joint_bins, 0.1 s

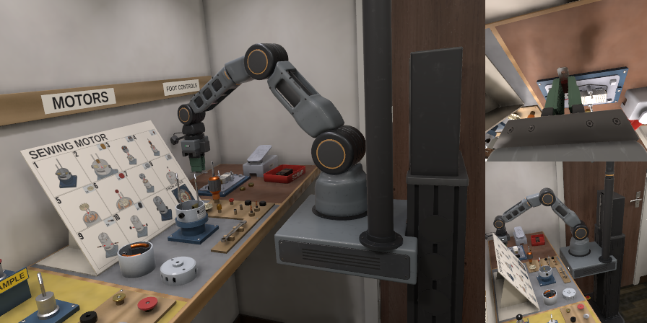R joints 9 33 87 0 59 -11, 565 -78 935, 1 0 -100, 3 -100 0, 11. Torso joints 452. Base. Camera -158 949 1230, 46 -86 -23, -89 -45 -10

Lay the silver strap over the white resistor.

134 119 142 128 123 122 20 128 128 128 128
